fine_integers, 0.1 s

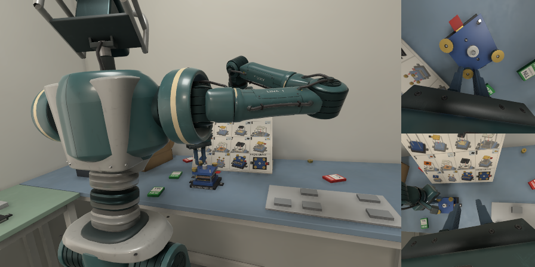R 422 -259 306, 46 11 -88, 21 -98 -1, 36. L 450 -64 93, -3 -1 -100, -69 73 1, 23. Base. Camera -408 -415 419, 91 36 -20, 35 -93 -8
42152,-25910,30577,-29711,-3083,-7401,3572,44978,-6397,9320,11490,-28931,39,2327,0,0,0

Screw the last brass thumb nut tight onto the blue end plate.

42100,-25819,30600,-29719,-3087,-7405,3572,45142,-6006,9523,4210,-30886,77,1526,16,-9,-3
